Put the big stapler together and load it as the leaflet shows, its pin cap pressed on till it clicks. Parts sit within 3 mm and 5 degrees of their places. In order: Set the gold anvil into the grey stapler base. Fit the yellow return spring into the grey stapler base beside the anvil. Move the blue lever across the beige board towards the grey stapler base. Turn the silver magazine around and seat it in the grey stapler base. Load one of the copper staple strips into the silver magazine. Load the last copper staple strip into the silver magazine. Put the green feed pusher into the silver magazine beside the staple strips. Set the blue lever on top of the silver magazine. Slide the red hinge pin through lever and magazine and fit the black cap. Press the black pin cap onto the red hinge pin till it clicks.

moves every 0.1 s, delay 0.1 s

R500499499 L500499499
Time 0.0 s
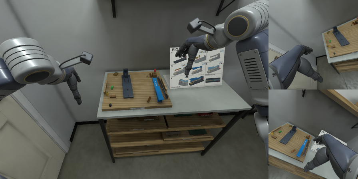C541 R548561363481597514495485599096t515488623i521606624m504606625r487607622l472604602e598573295 L444577338507599512536509407096t515512623i521394624m504394625r487393622l472396602e381552279

Le502506505
Le503516510
Le506521514
hold
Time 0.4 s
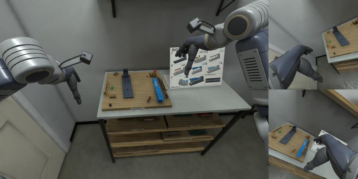C541 R548561363481597514495485599096t515488623i521606624m504606625r487607622l472604602e598573295 L444576338507599512536509407096t515512623i521394624m504394625r487393622l472396602e381555281

hold
R501500498 Le501502502
hold
hold
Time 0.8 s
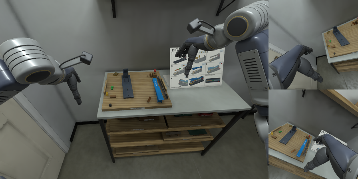C541 R548561363481597514495485599096t515488623i521606624m504606625r487607622l472604602e598574295 L444577338507599512536509407096t515512623i521394624m504394625r487393622l472396602e382559283

hold
B504500500
B511500500
L501500500 B520500500
B529500500
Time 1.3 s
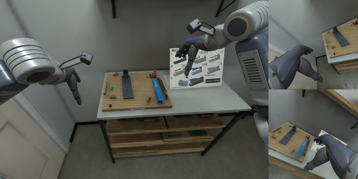C541 R548561363481597514495485599096t515488623i521606624m504606625r487607622l472604602e598574296 L444577338507599512536509407096t515512623i521394624m504394625r487393622l472396602e382559284

B537500499
B544500499
B549500500
B552500500
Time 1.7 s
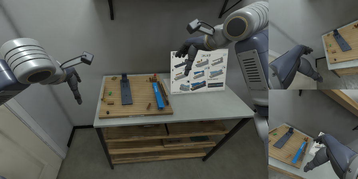C541 R548561363481597514495485599096t515488623i521606624m504606625r487607622l472604602e598574295 L445577338507599512536509407096t515512623i521394624m504394625r487393622l472396602e382559284

B553500499
B553500499
B552500500
B549500500
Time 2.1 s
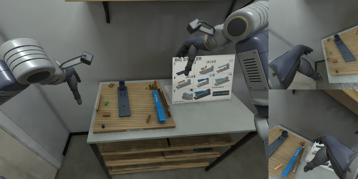C541 R548561363481597514495485599096t515488623i521606624m504606625r487607622l472604602e598574295 L444577338507599512536509407096t515512623i521394624m504394625r487393622l472396602e382559283

B545500499
B539501499
B532501500
B524500500
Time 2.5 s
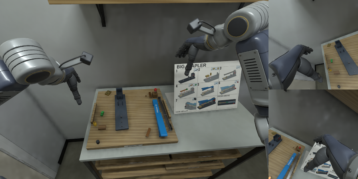C541 R548561362481597514495485599096t515488623i521606624m504606625r487607622l472604602e598574294 L444577337507599512536508407096t515512623i521394624m504394625r487393622l472396602e382559282

B515500500
hold
hold
hold
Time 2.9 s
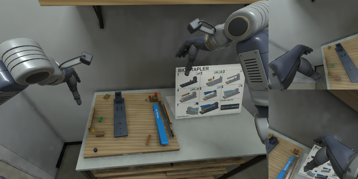C541 R548561362481597513495485599096t515488623i521606624m504606625r487607622l472604602e598574293 L444577337507599512536508407096t515512623i521394624m504394625r487393622l472396602e382559281

hold
hold
hold
hold
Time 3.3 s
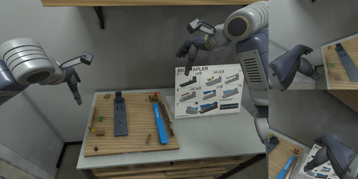C541 R548561363481597514495485599096t515488623i521606624m504606625r487607622l472604602e598574295 L444577338507599512536509407096t515512623i521394624m504394625r487393622l472396602e382559283

hold
hold
Lm500501500
Li498500500m500515500r500508501l500501501
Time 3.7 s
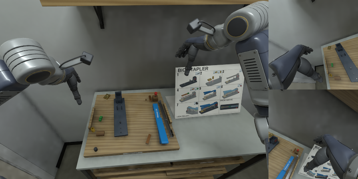C541 R548561363481597514495485599096t515488623i521606624m504606625r487607622l472604602e598574295 L444577338507599512536509407096t515512623i521394624m504394625r487393622l472396602e382559283

Li496500500m500547485r500538496l502520507
Li495500500m501555465r502563471l505552499
Lm502543453r502554450l507563471
Li498500500m502519463r502528451l505543452
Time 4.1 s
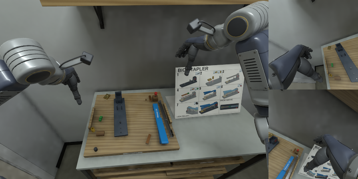C541 R548561363481597514495485599096t515488623i521606624m504606625r487607622l472604602e598574295 L444577338507599512536509407081t515512623i517394624m504438611r487432616l474418609e382559283

Lr501505472l502514460
R500500499 Ll500500484
Lr500500497l501500498
L501503503500502500500t500492501i500508501r500500498l501500497e498501498
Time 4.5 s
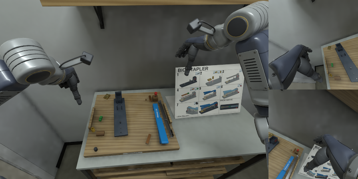C541 R548561363481597514495485599096t515488623i521606624m504606625r487607622l472604602e598574295 L444577338507599512536509407071t515512623i516395624m506457575r490460568l478461562e382559283

L501510510500504499500t500488501i500511501e497506496
Re500500500 L501518518500507497500t500488501i500512501e497514495
L502524525500510496500t500488500i500513500
L503528531500512496500t500487500i500514500
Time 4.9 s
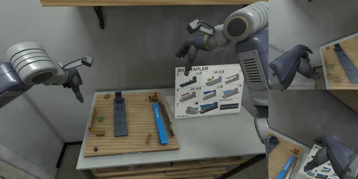C541 R548561363481597514495485599096t515488623i521606624m504606625r487607622l472604602e598574295 L445581343510599511530508405055t515501624i516406625m506457574r490460566l479461560e381562282

L504532536500514496500t500492500i500505500
L504535538500515496500t500489500i500509500m500500499r500500499e506531502
L504536538500515495500t500498500i500503500m500499500r500500501e508527504
L504536539500515495500t500493500i500508500r501500500e511524508
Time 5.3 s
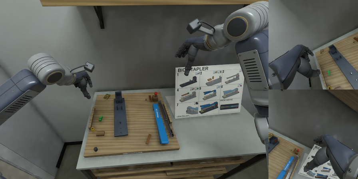C541 R548561363481597514495485599096t515488623i521606624m504606625r487607622l472604602e598574295 L447595358517598507511505401037t515490624i516417625m506457574r490460566l479461560e383575282

L504536539499515495500t501481497i501520497m500500497r500499498l500499498e514522513
L504536539499515495500t499500500i500499500m500500501r500499500l500499500e517518517
L504536539499515496500t499505500i499493500m500500501r500500501l500500501
L504535539499515496500t499511501
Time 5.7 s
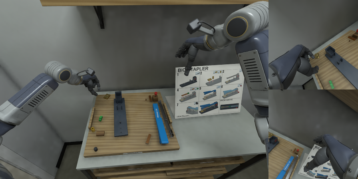C541 R548561363481597514495485599096t515488623i521606624m504606625r487607622l472604602e598574295 L449611375526597500488503401017t516476623i516432624m506457572r490459565l479461558e388584287

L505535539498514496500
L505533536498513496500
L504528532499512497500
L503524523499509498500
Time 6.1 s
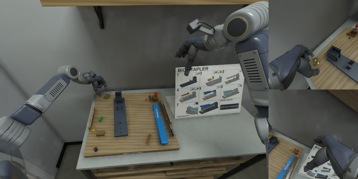C541 R548562363481597514495485599096t515488623i521606624m504606625r487607622l472604602e598574294 L450626391530595490468500405034t514487624i515420625m506456575r490460566l479461560e401588298

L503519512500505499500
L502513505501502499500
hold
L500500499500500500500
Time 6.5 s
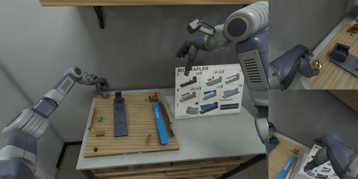C541 R548562362481597514495485599096t515488623i521606624m504606625r487607622l472604602e598574294 L451635398531594486459500409034t514487624i515420625m506456575r490460566l479461560e410589305

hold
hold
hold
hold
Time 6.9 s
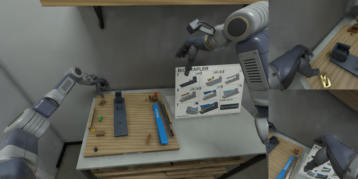C541 R548561363481597514495485599096t515488623i521606624m504606625r487607622l472604602e598574294 L451636398531594486459500409034t514487624i515420625m506456575r490460566l479461560e411589306

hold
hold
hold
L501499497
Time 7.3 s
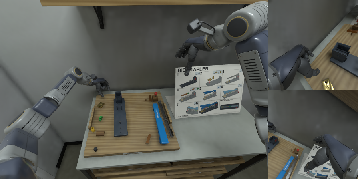C541 R548561363481597514495485599096t515488623i521606624m504606625r487607622l472604602e598574294 L451636398531594486459500409034t514487624i515420625m506456575r490460566l479461560e411589306

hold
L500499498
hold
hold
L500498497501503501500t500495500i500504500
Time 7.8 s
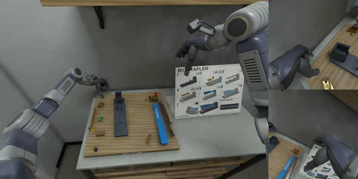C541 R548561363481597514495485599096t515488623i521606624m504606625r487607622l472604602e598574294 L451636398531594486459500409034t514487624i515420625m506456575r490460566l479461560e410589305

L500498496502507503500t501493500i501505500m500500499r500500499l500500499
L500498494503510505500t502483498i502516498m500500497r500500497l500500498
L500498493503512506500t500497500i500503500m500501500r499500500l500500499
L499498492504515506500t501487498i501513498m500500498r500500499l500500499e501492504
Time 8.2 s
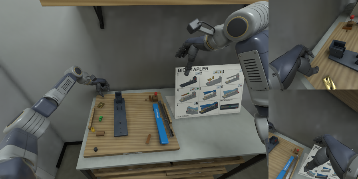C541 R548561363481597514495485599096t515488623i521606624m504606625r487607622l472604602e598574294 L451635396525596486449500414018t516476624i516430624m506456573r490460565l479461559e411589306

L499498491505516507500t499507501i499494501m500500502r500500502l500500501
L498497490506516507500r500500501
L499497490506517506500
L499498490506517506500
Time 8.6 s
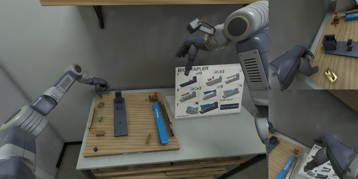C541 R548561363481597514495485599096t515488623i521606624m504606625r487607622l472604602e598573294 L450635393512599489430500429023t515480624i515427625m506456574r490460566l478461559e410586306

L500498490506517505500
L499498490507516505500
L499498490507516504500
L498498490507517504500
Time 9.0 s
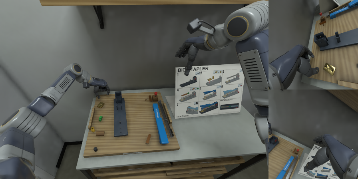C541 R548561363481597514495485599096t515488623i521606624m504606625r487607622l472604602e598573294 L449634390502600498414500449026t515482624i515425625m506456575r490460566l478461559e408587305

L498498490508517504500
L498498490508516503500
L498498489508516502500e494500495
L498498489508517502500
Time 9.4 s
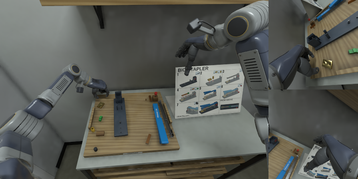C541 R548561363481597514495485599096t515488623i521606624m504606625r487607622l472604602e598574294 L448633386498599510404500472026t515482624i515425625m506456575r490460566l478461559e406588303

L497498490508517502500
L498499490509516501500
L498499490509516500500
L497498490508517500500
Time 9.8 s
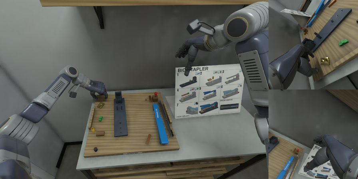C541 R548562363481597514495485599096t515488623i521606624m504606625r487607622l472604602e598574294 L447633383499597524400500497026t515482624i515425625m506456575r490460566l478461559e403590300

L497498490508517499500
L496499490508516498500
L496499490508515498500
L497498491507514499500
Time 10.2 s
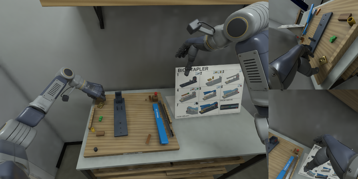C541 R548562363481597514495485599096t515488623i521606624m504606625r487607622l472604602e598574294 L445633379508593535402501522026t515482624i515425625m506456575r490460566l478461559e402592297

L498500493506512499500
L499505495504509498500e500501500
L499509496502505499500e500501500
L499506498501502500500
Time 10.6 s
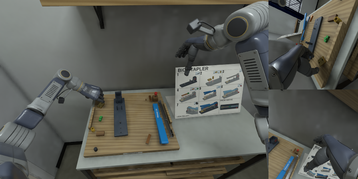C541 R548561363481597514495485599096t515488623i521606624m504606625r487607622l472604602e598573294 L445634377517590540407500537026t515482624i515425625m506456575r490460566l478461559e401594296

L500502498
hold
hold
hold
hold
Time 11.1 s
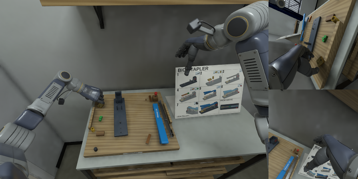C541 R548561363481597514495485599096t515488623i521606624m504606625r487607622l472604602e598574294 L445635377517590540408500538026t515482624i515425625m506456575r490460566l478461559e401594295

hold
L502508500
L504516501
L503517500
L501514499
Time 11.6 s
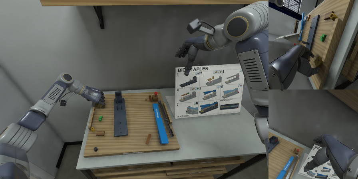C541 R548561363481597514495485599096t515488623i521606624m504606625r487607622l472604602e598574294 L446640378517590540408500538026t515482624i515425625m506456575r490460566l478461560e402595296

L501508499
hold
Lt501490500i500507500
Lt501487500i500511500
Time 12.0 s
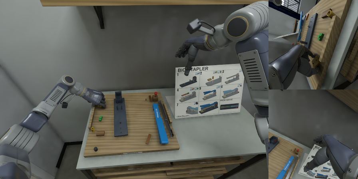C541 R548561363481597514495485599096t515488623i521606624m504606625r487607622l472604602e598574295 L446642378517590541408500538026t514482624i515425625m506456575r490460566l478461560e403597296

Li500511500
L500502499500501500500t501496499i500503499
Lt501492498i501506498m500500498r500500499l501500499
Lt502487497i502512497m500500497r500500497l501500497
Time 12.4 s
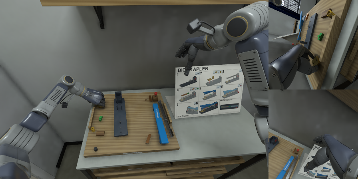C541 R548561363481597514495485599096t515488623i521606624m504606625r487607622l472604602e598574295 L446642378517590541408500539016t514475625i515431625m506456575r490460566l478461559e403597296

Lt502485496i502513497
Li502513497m500500497r500500497
Lt502486497i502513497m500500497r500500497l501499497
Lt502486497m500500497
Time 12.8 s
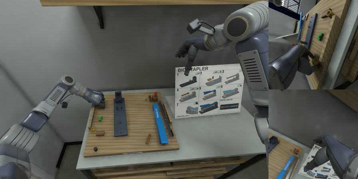C541 R548561363481597514495485599096t515488623i521606624m504606625r487607622l472604602e598574295 L446642378517590541408500539013t514473624i515433625m506456571r490460563l479461557e403597296

Lm500500497r500500497
L501496498500499500500m500500497r500499497l500500498
L502488497500498500500
L506481492500495500500t502489497i502512497m500500497r500499497l500500498
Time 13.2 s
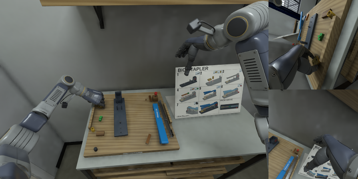C541 R548561363481597514495485599096t515488623i521606624m504606625r487607622l472604602e598574294 L446641377517590541408500538013t514472624i515432625m507456567r490460559l479460553e403597295

L512480482500492500500t501494498i501508498m500500497l500499498e488504485
L520485472500490500500t501494499m500499498r499499499l500499499e487510477
L526491465500489500500t500492498i501509498m500499498r499498499e490516473
L530495462500488500500t500490498i501510498l500499500e494519473
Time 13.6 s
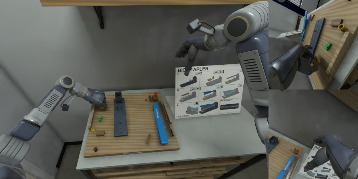C541 R548561363481597514495485599096t515488623i521606624m504606625r487607622l472604602e598574294 L452635369511590542403500526014t515474624i515433625m507456564r490459557l479459552e398600288

L532496461500488499500t501488497i502511497l500499499e497518474
L532496461500488499500t501487497i502512497
L532496461500488500500t501485496i502513496
L531496461500488500500
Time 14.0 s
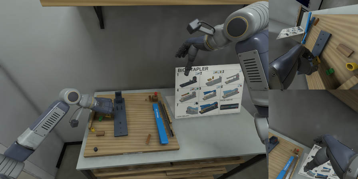C541 R548562363481597514495485599096t515488623i521606624m504606625r487607622l472604602e598574295 L465634353503590544400500508014t515473624i515433625m507455563r490457556l478458551e396608276

L530496462500488499500
L527497465499489499500
L523497470499491499500
L517501478500493500500
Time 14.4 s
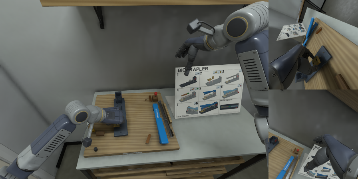C541 R548562363481597514495485599096t515488623i521606624m504606625r487607622l472604602e598574295 L477632337497590544400501491014t515473624i515433625m507455563r490457556l478458551e399615269

L511506486500496500500
L505507492
L502504496500499500500
hold
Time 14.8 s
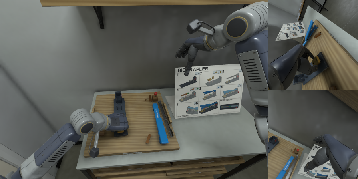C541 R548562363481597514495485599096t515488623i521606624m504606625r487607622l472604602e598574295 L481635332494590544401501485014t515473624i515433625m507455563r490457556l478458551e403619266

hold
L500500499
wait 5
L499502500
L498505502
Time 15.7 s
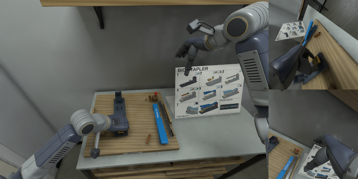C541 R548562363481597514495485599096t515488623i521606624m504606625r487607622l472604602e598574295 L482635332494590544401501485014t515473624i515433625m507455563r490457556l478458551e403619266

L499505501
L500504500
L500504499
L500504499
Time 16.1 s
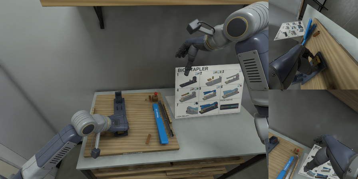C541 R548562363481597514495485599096t515488623i521606624m504606625r487607622l472604602e598574295 L481637333494590544401501485014t515473624i515433625m507455563r490457556l478458551e403620265

L500502499
hold
L499500499
hold
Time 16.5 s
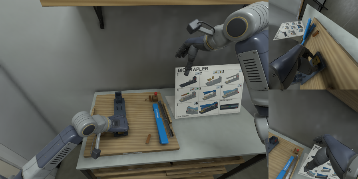C541 R548562363481597514495485599096t515488623i521606624m504606625r487607622l472604602e598574295 L481638333494590544401501485013t514473624i515433625m507455563r490457556l478458551e403620264

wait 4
L500500499
hold
hold
Lt501493499i501507499
Lt501500500i500501500
Lt500502500i500499500
Lt500503500i500497500
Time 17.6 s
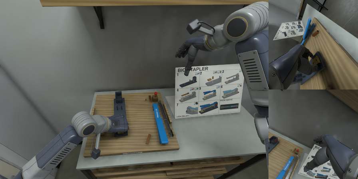C541 R548562363481597514495485599096t515488623i521606624m504606625r487607622l472604602e598574295 L481638333494590544401501485015t514474624i515432625m507455563r490457556l478458551e403620264

R500499499 Lt500503500i500496500
Lt501506500i500495500m500501503r500501502l500501501
Lt501506500i500494500m500500506r500502504l501503503
Lt501506500i500495500m500500506r500501503l500501504
Lt502504500m500500506r500501507l500501503
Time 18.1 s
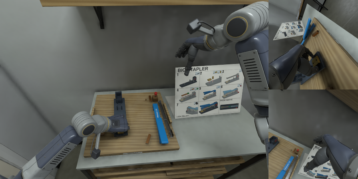C541 R548561363481597514495485599096t515488623i521606624m504606625r487607622l472604602e598574295 L481639333494590544401501485023t514479624i515427625m507456566r490458558l478460552e403620264

Li500500501m500501505l500499504
L499496499t501495500i500505500m500501505r500501505l501501505
L497488499
L490484500500498500500i500507499
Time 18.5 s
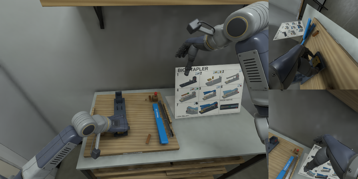C541 R548561363481597514495485599096t515488623i521606624m504606625r487607622l472604602e598574295 L481638333494590543401501485026t515482624i515425626m507457573r490459565l478460557e403620264

L479487499500495500500t500499500i500502500e489493495
L467490499500493500500t501488498i502513498m500500499r500500499l500500499e487494483
L459493499500492500500t500498500i500501500m499500500r500500501l501500500
L456495500500492500500t501491498i501509498m500500499r500500499
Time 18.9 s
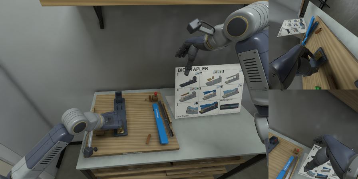C541 R548561363481597514495485599096t515488623i521606624m504606625r487607622l472604602e598574295 L472632333491590543402501479016t515475624i515432625m507457574r490460566l479461559e399617261

L457496500500492501500t499504501i499495501m500500501r500500501l500500501
L461496500500492501500
L466497499500493500500
L474501499500495500500
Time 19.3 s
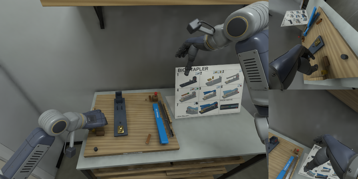C541 R548561363481597514495485599096t515488623i521606624m504606625r487607622l472604602e598574295 L454630333486590542406500467012t515473624i515434625m507457574r490460566l479461560e396616249

L484506499500496500500
L492508500
hold
L500501499
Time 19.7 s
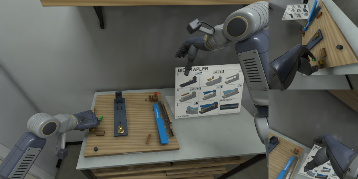C541 R548561363481597514495485599096t515488623i521606624m504606625r487607622l472604602e598574295 L445632333484590541408501461015t515474624i515432625m506457575r490460566l478461560e396616243

hold
hold
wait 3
L500507499
L500514500
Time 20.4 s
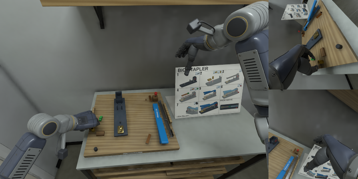C541 R548561363481597514495485599096t515488623i521606624m504606625r487607622l472604602e598574295 L445633333484590541408501461015t515474624i515432625m506457575r490460566l478461560e397617243

L500516500
L500513499
L500507499
hold
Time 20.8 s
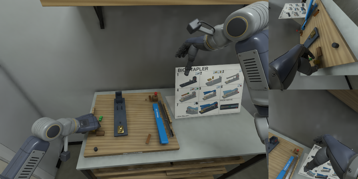C541 R548561363481597514495485599096t515488623i521606624m504606625r487607622l472604602e598574295 L445639334483590541408501461015t515474624i515432625m506457575r490460566l478461560e399619240

hold
Lt500495500i500504500
Lt500494500i500505500
hold
